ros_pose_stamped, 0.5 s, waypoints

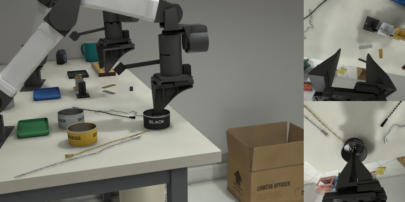R 475 -281 46, 2 -1 -100, -6 100 -2, 2. L 339 54 103, 4 1 -100, -24 97 0, 75. Camera 371 -1332 363, 9 96 -27, 99 -10 -3
right_pose: {position: {x: 0.4753, y: -0.2812, z: 0.0461}, orientation: {x: -0.029, y: 0.999, z: -0.007, w: 0.012}}
right_gripper: {position: 0.0025}
left_pose: {position: {x: 0.3390, y: 0.0543, z: 0.1031}, orientation: {x: -0.119, y: 0.993, z: 0.003, w: 0.020}}
left_gripper: {position: 0.0750}

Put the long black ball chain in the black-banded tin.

right_pose: {position: {x: 0.4758, y: -0.2807, z: 0.0457}, orientation: {x: -0.029, y: 0.999, z: -0.006, w: 0.013}}
right_gripper: {position: 0.0185}
left_pose: {position: {x: 0.3390, y: 0.0543, z: 0.1031}, orientation: {x: -0.119, y: 0.993, z: 0.004, w: 0.019}}
